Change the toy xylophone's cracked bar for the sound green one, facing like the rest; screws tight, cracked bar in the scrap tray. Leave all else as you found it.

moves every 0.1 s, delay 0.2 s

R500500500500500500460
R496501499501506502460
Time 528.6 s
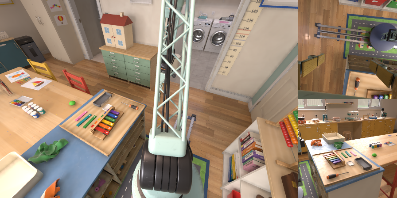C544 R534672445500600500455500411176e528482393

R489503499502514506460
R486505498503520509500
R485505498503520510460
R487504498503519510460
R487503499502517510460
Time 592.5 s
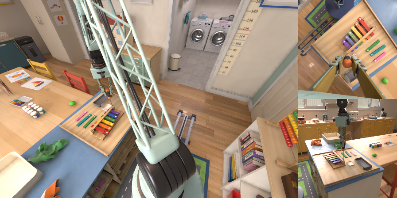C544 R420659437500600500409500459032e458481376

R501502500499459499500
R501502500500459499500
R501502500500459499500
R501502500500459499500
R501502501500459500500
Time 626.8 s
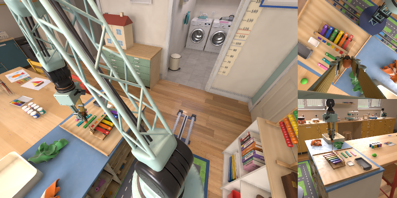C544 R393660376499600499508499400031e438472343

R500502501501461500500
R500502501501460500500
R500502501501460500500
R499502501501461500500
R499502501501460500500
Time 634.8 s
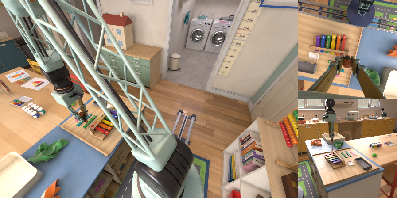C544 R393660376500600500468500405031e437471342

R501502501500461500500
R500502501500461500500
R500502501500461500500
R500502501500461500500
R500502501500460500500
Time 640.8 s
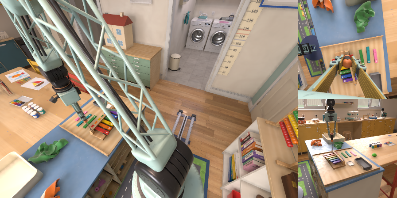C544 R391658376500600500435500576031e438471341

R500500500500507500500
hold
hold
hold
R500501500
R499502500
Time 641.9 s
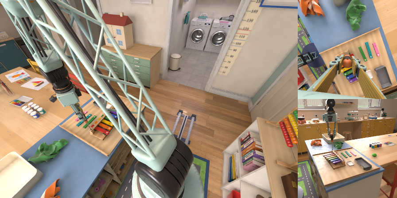C544 R391660376500600500441500581031e436472342

R501502499500460500500
R501502500499461500500
R501502500499461500500
R501502499500460500500
R501502499501460500500
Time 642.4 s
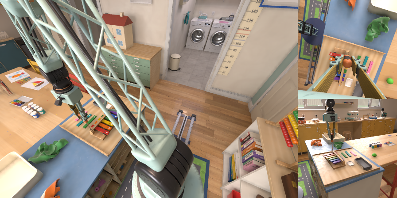C544 R391660375500600499402500519031e437472342

R501502500500460500500
R501502500500460500500
R501502500500461500500
R501502500500461500500
R501502501500460500500
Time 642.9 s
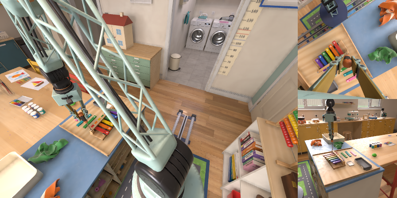C544 R392660375500600500416500446031e437471341

R501502500500460500500
R501502500500461500500
R501502501500461500500
R501502501499460500500
R501502501499460500500
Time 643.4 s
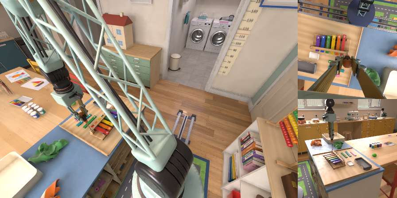C544 R393660375500600500475500403031e437471341

R500502501500460500500
R500502501500461500500
R500502501500460500500
R500502501500460500500
R500502501500461500500
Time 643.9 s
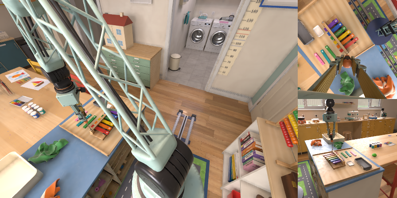C544 R393660376500600500548500412031e438471342

R500502501500461500500
R500502501500460500500
R500502501501460500500
R499502500501460500500
R499502500501460499500
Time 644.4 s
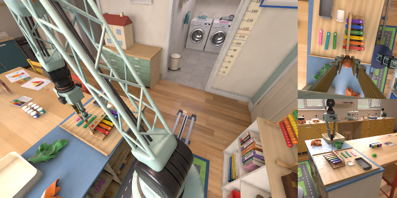C544 R393660377499600500595500468031e438471343

R499502501500460500500
R499502501500460500500
R499502500500463500500
R499502500501468500500
R500502500501475500500
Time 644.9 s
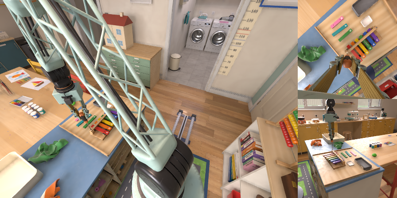C544 R392660377500600499594500535031e437472342

R500502500500484500500
R499502500500491500500
hold
hold
R500500500
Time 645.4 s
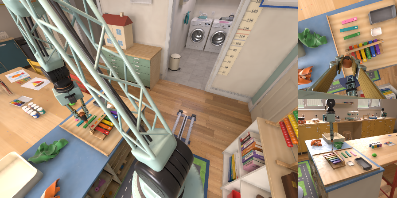C544 R392660377500600500577500564031e437472342

R500498500
R500496500
R500495500500502500500
R500497500500516500500
R501499500500532500500
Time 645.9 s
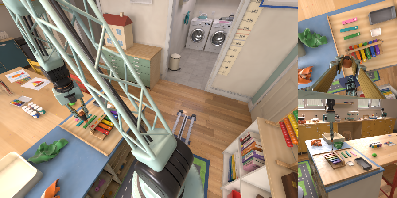C544 R392659377500600500577500564031e438471342

R501500499500538500500
R501500499500538500500
R501499499500538500500
R501499500500539500500
R501500499500539500500
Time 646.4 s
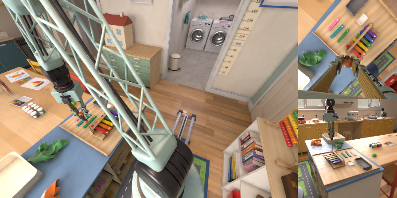C544 R393658377500600500600500500031e439471341

R500500499500539500500
R500500499500539500500
R500499499500539500500
R500500499500538500500
R500500499499538500500
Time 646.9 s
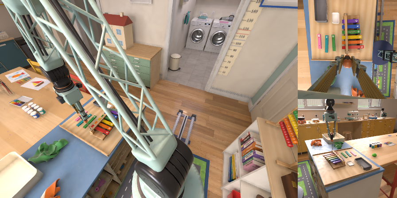C544 R393658376500600500573500431031e439470341

R500500499499539500500
R500500499500539500500
R499500499500539500500
R499499499500539500500
R499499499500539500500
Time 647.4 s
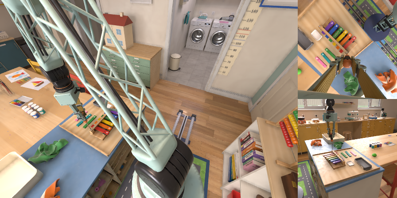C544 R393658376500600500507500400031e438470341

R499500499500539500500
R499500500500539500500
R499500500500539500500
R499499500500539500500
R499500500500539500500
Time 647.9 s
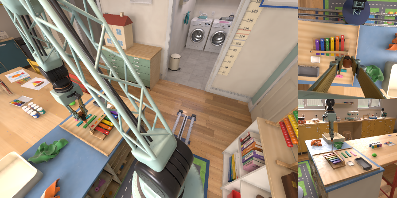C544 R392658375500600500437500423031e438470341

R499500500500539500500
R499500500500539500500
R499500500500539500500
R499500501500539501500
R499500501500539501500
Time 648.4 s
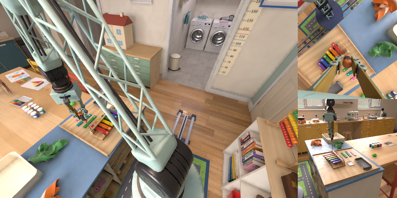C544 R392658375500600500402500479031e438471341

R500500501500539500500
R500500501500539500500
R499499501500540500500
R500499501500538500500
R500500501500532500500
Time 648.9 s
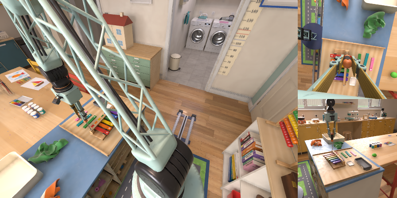C544 R391658376500600500419500559031e438471341

R500500501500524500500
R500500500500515500500
R500500500500508500500
R500500500500504500500
hold
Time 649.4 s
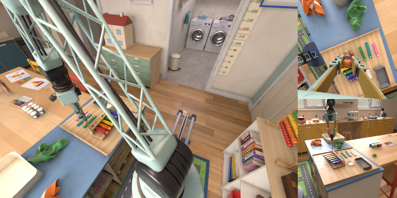C544 R391658376500600500448500585031e438471341

hold
R500501500
R500503500
R500505500
R500505500500497500500
R500503500500483500500
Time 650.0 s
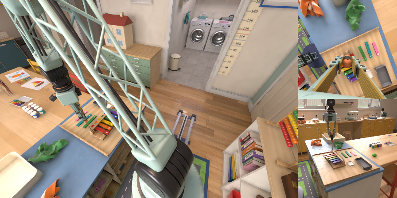C544 R391659376500600500450500586031e437471342

R500502499500467500500
R500502499500460500500
R501502499500459500500
R501502499500459500500
R501502499500459500500
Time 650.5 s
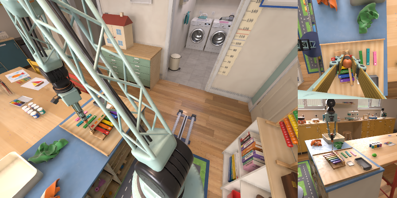C544 R391660376500600500415500553031e437472342

R500502499500460500500
R501502499500461500500
R501502499500460500500
R501502499500460500500
R501502500500460500500
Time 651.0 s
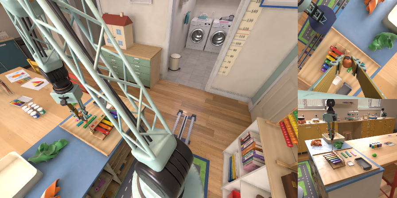C544 R392660375500600500402500480031e437471341

R501502500499460500500
R501502500499460500500
R501502500500461500500
R501502500500461500500
R501502500500460500500
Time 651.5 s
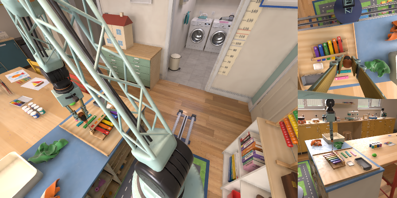C544 R392660375500600500437500423031e437471341

R501502501500460500500
R501502501500460500500
R501502501500461500500
R500502501500460499500
R500502501500460499500
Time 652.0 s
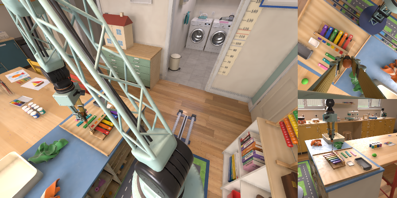C544 R393660376500600500507500400031e438471342

R500502501500460500500
R501502501500460500500
R500502500500461500500
R500502501500461500500
R500502501500460500500
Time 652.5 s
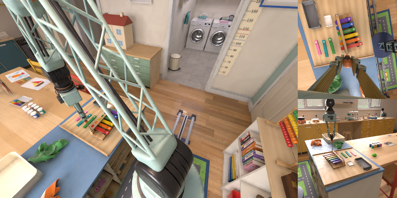C544 R393660376500600500578500437031e438471342

R500502501500460500500
R499502500501460499500
R499502500501460499500
R499502501501460500500
R499502501500464500500
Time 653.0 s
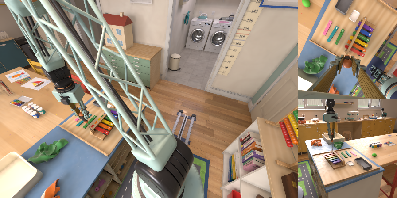C544 R393660377500600500600500500031e438471342

R499502500500469500500
R499502500500476500500
R500502500500484500500
R500502500500492500500
hold
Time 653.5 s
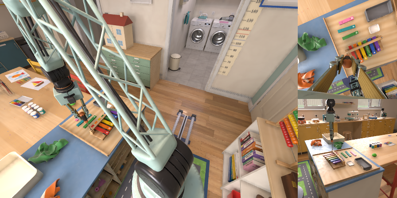C544 R392660377500600500580500561031e437472343

R500502500501499500500
hold
hold
R500500500
R500497500500500500500
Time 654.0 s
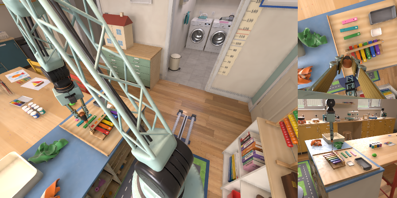C544 R392660377500600500577500564031e437472342

R501490501500502500500
R502484504500507500500
R505488511500519500500
R509495518500529500500
R511500521499534500500
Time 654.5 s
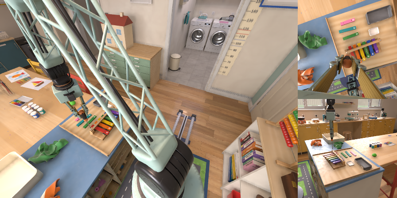C544 R393655379500600500585500553031e441469342

R511500521500535500500
R510500522501535499500
R510500521501535499500
R511499520501535499500
R511500520501535500500
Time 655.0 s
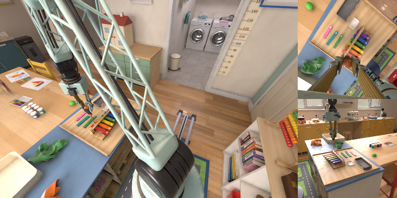C544 R399655391500600499599500488031e445470349

R511500520501535500500
R510500520501535499500
R510499520501535499500
R509500520501534499500
R510500520501534500500
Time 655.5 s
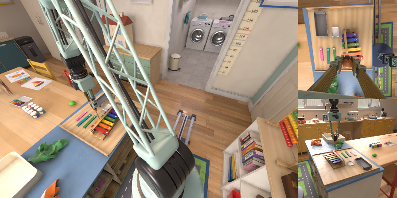C544 R405655402500600500570500428031e449471355

R510500520501535500500
R510500520500536500500
R509500520500535499500
R509500520501535499500
R508499520501535500500
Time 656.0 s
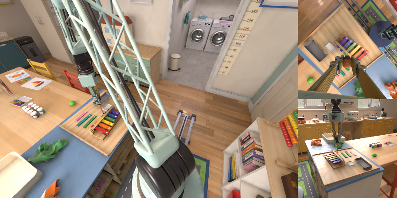C544 R410655412500600499516499401031e452473360

R509500520501535500500
R509500520501535500500
R509500521501535500500
R508500521501535499500
R508500521500535499500
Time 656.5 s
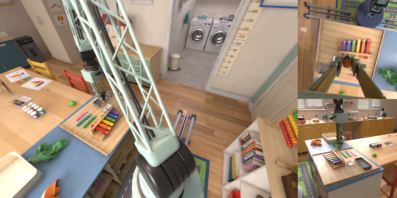C544 R415655424500600500445499416031e456475367

R508500521501535500500
R509500520501535501500
R510500520501535501500
R512500519501534502500
R514500518502534504500
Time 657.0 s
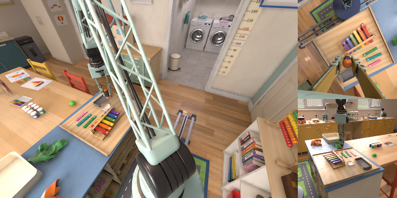C544 R419655434499600499407499463031e459478372

R517500516503534507500
R520500513503534509500
R522501511502534511500
R522501509501531512500
R519502507500524511500
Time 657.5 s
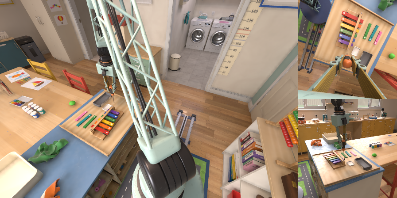C544 R429655443487599507407485534031e470476376

R515502505500518509500
R512502503500515507500
R512502503500514507500
R512502502499513508500
R512503503499512508500
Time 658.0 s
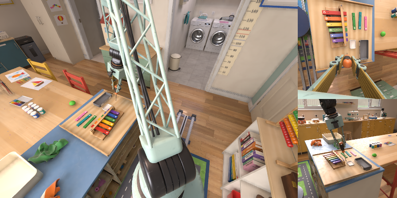C544 R438656446474596514429471564031e480474378

R511503502499511508500
R511503502499511509500
R511504502499512509500
R513505504498513510500
R515507503497515512500
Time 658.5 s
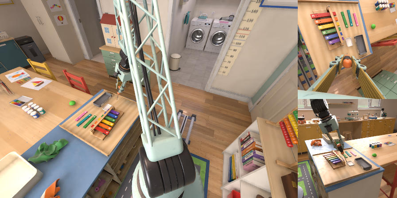C544 R444658447463591520451463579031e488475382

R517507504496516514500
R520509504496518517500
R523514505494521521500
R525519504494521524500
R524523501494518524500
